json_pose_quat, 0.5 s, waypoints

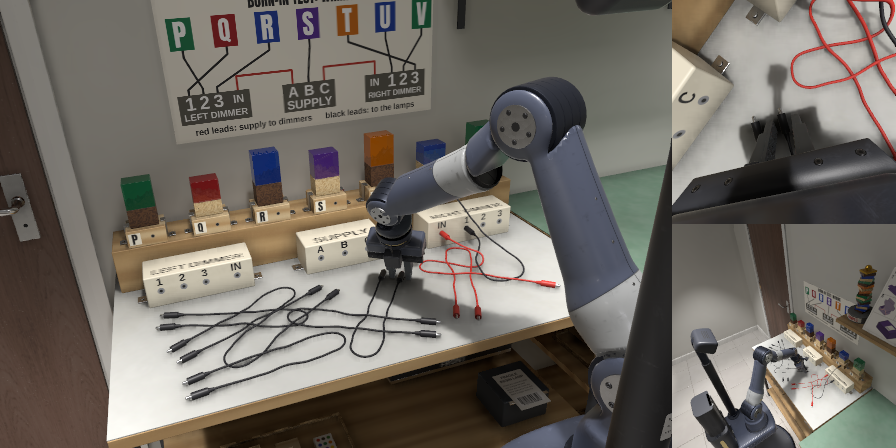R 573 111 20, 33 -25 -91, -61 -80 0, 24. Base. Camera -345 546 621, 86 -28 -43, -33 -94 -5
{"arm": {"position": [0.573, 0.111, 0.020], "rotation": [0.069, 0.925, -0.313, 0.204], "gripper": 0.024}, "base": [0.000, 0.000, 0.000]}

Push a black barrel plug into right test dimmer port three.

{"arm": {"rotation": [0.069, 0.925, -0.313, 0.206], "gripper": 0.000}}
